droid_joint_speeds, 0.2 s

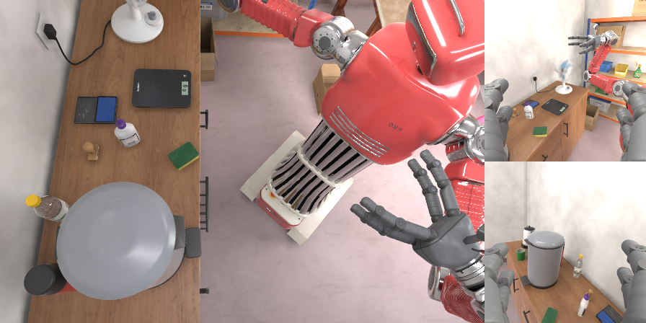R joints 25 74 75 134 -81 99 -71, 259 -431 595, 99 14 -10, 15 -97 18, 126, tips 18 -74 147, 18 74 147, -18 74 147, -18 -74 147. L joints 79 28 -18 97 -53 79 -113, 423 71 597, -20 -98 -9, -98 21 -4, 126, tips 18 74 147, 18 -74 147, -18 -74 147, -18 74 147. Torso joints 415. Camera 731 -63 1065, -31 -15 -94, -67 73 11

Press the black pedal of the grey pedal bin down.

[-0.13, -0.23, -0.14, 0.11, -0.24, -0.01, -0.05, 0.05, 0.000, 0.035, 0.000, 0.000, -0.035, 0.000, 0.000, -0.035, 0.000, 0.000, 0.035, 0.000, -0.15, 0.04, -0.13, 0.11, -0.24, -0.13, 0.01, 0.05, 0.000, -0.035, 0.000, 0.000, 0.040, 0.000, 0.000, 0.040, 0.000, 0.000, -0.040, 0.000, 0.000]
